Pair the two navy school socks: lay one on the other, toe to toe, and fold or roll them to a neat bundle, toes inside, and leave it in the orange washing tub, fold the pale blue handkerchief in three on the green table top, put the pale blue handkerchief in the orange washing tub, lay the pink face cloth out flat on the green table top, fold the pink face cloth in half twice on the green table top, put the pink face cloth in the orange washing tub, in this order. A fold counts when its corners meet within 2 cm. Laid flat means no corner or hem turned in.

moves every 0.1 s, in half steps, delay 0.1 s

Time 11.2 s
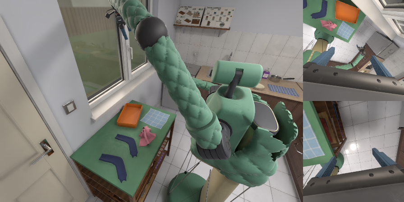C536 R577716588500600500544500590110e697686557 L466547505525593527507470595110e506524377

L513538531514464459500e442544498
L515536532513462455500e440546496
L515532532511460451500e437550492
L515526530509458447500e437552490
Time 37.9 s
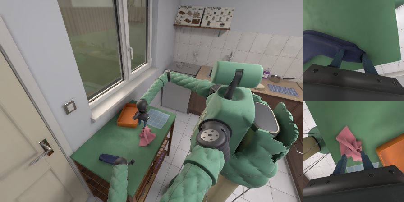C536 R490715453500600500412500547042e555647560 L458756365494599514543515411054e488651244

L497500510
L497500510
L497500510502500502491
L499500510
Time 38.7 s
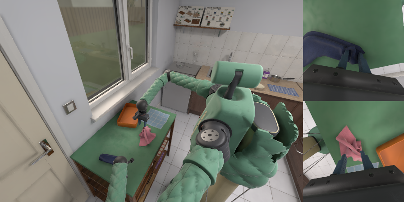C536 R490715453500600500412500547042e555647560 L457756368493599514543516411020e486653246

L499498508500500502491
L497498510
L499496508500500500495
hold
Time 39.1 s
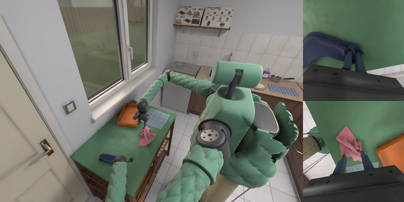C536 R490715453500600500412500547042e555646560 L456756369493599514543516411005e485653247

L502498502500500500497
hold
hold
L502498500500500500540
L502498500500500500540
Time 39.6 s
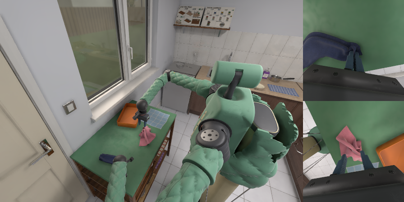C536 R490715453500600500412500547042e555646560 L456756370493599514543516411004e484653248

L502498500500500500540
L502498500500500500540
L504500498500500500521
hold
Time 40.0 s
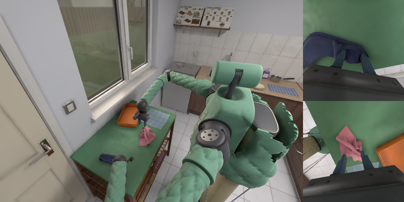C536 R490715453500600500412500547042e555646560 L456756370493599515543516411053e484653248

L504502498
hold
L504496498
L504468496
L507434495498500500500
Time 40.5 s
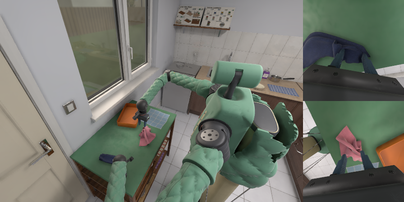C536 R490715453500600500412500547042e555647560 L456756370493599515543516411053e484653247

L509412491488500497500
L512410485481500492500
L510422485479500490500e483478512
L507440489485500492500e482480516
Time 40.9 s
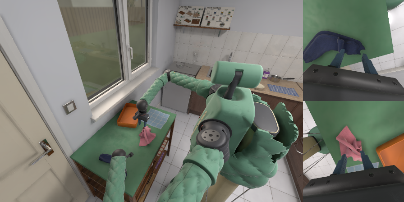C536 R490715453500600500412500547042e555646560 L457740367496600508544509410054e486648245

L505466494490500495500e487492511
L504486496
hold
hold
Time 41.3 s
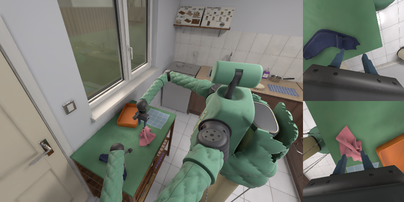C536 R490715453500600500412500547042e555646560 L458733366500600500544500410054e484645246

L506524501506498503500
L508552499511498507500
L511570495515498508500
L511572495517498508500
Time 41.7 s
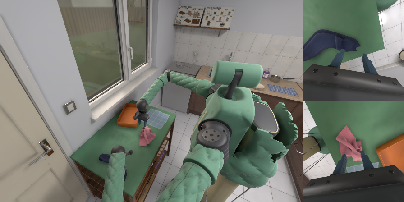C536 R490715453500600500412500547042e555646560 L458738365498600504545505411054e486647245

L508568497513498507500
L506558499509498507500
L504542500
L504530500
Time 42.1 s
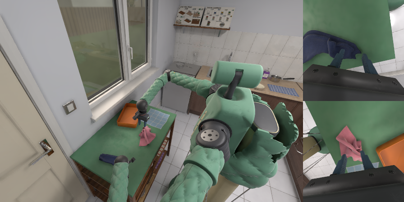C536 R490715453500600500412500547042e555646560 L460753365493599513545515412054e489651243

hold
L504504500
hold
hold
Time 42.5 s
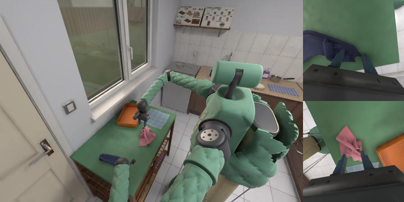C536 R490715453500600500412500547042e555646560 L460756364492599514545516412053e488652244

R502498500 L502504502502500500491
L499504506
L499504508
L499504510502500500491
L497504510
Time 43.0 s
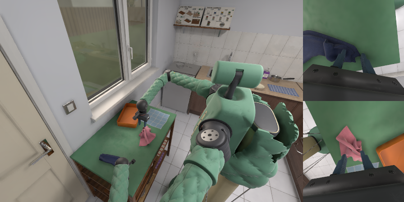C536 R490715453500600500412500547042e555647560 L460756365493599513545515412045e488652244

L497502510502500502491
L497502512
L497500512502500500491e484500515
L497500510
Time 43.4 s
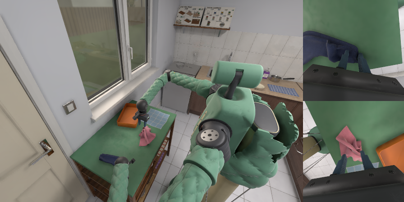C536 R490715453500600500412500547042e555647560 L459757366493599513545515412028e487653245

L497500510502500502491
L499500508
L499498508500500500495
L499500508
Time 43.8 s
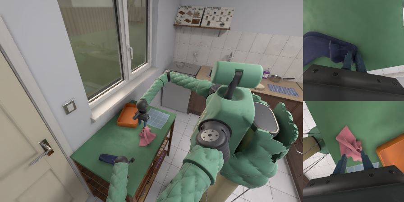C536 R490715453500600500412500547042e555647560 L458757368492599514545516412012e485653247

L499500506500500500497
L499498506
L499500508
hold
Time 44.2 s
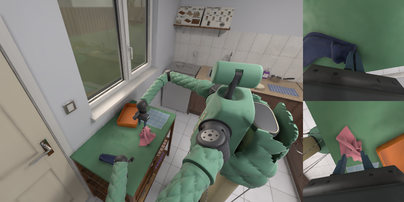C536 R490715453500600500412500547042e555647560 L457757369493599514545516412004e484653248

hold
hold
L497476512487500493505
L492452523473498485500
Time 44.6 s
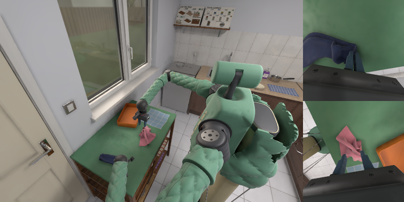C536 R490715453500600500412500547042e555647560 L457757370493599513546514412004e484653248

L482440538471494485500
L471442545477488488500
L464454555479486488500
L460474556479486486500
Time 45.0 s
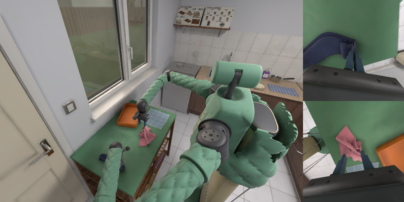C536 R490715453500600500412500547042e555647560 L451746378504600495551494414005e473653260

L458496558476486483500e432516616
L458514558474486483500e436518622
L463524553474492483500
L469526545476496483500
